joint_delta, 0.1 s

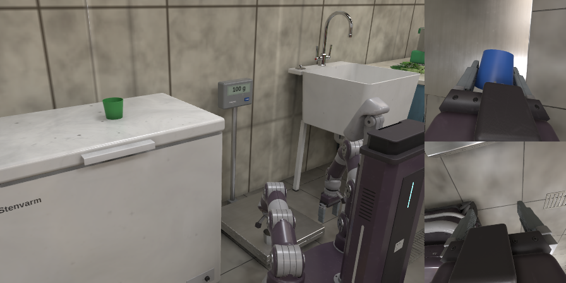R joints 35 -4 31 117 0 36 -35, 288 -346 308, -1 1 -100, 0 -100 -1, 94. L joints -36 69 -3 72 64 22 -121, 525 -235 181, 21 -56 -80, -95 8 -30, 71. Torso joints 25. Camera -623 989 1284, 76 -54 -36, -58 -82 0

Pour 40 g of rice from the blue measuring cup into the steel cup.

L500500500500501500499491
